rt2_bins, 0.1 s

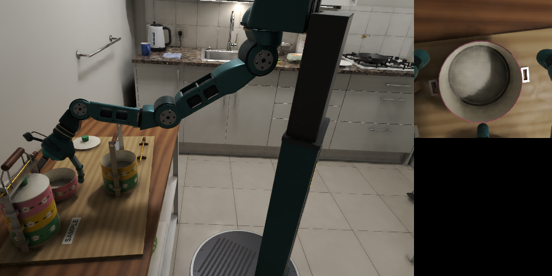R 582 434 86, 30 7 -95, -1 -100 -8, 143, tips 0 -80 152, 69 40 153, -69 40 153. Base. Camera -197 875 652, 40 -79 -48, -88 -47 5

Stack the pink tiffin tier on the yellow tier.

0 128 128 123 128 128 128 8 128 128 128 128 128 128 128 128 128 128 128 128
